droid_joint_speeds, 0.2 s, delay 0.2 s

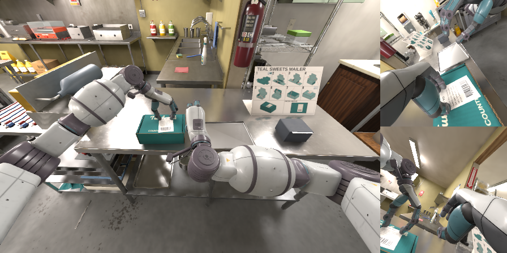R joints 77 37 -79 132 -35 -87 85, 670 -5 192, 85 7 -52, 52 -4 85, 30, tips 21 32 153, 30 83 154, 6 83 154. L joints 83 37 -48 86 88 -80 -42, 781 133 101, 0 -1 -100, -19 98 -1, 42, tips 20 -27 153, 30 -89 155, 6 -88 155. Torso joints 473. Base. Head 0 42. Camera 201 0 551, 74 0 -67, 0 -100 0

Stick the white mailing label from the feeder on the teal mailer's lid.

[0.00, -0.01, 0.00, -0.03, 0.01, 0.01, 0.01, 0.74, 0.000, 0.000, 0.000, 0.000, 0.000, 0.000, 0.000, 0.000, 0.000, 0.11, 0.14, 0.13, 0.06, 0.10, -0.17, 0.35, 0.65, 0.000, 0.000, 0.000, 0.000, 0.000, 0.000, 0.000, 0.000, 0.000, 0.001, 0.000, 0.000, 0.00, 0.00, 0.00]
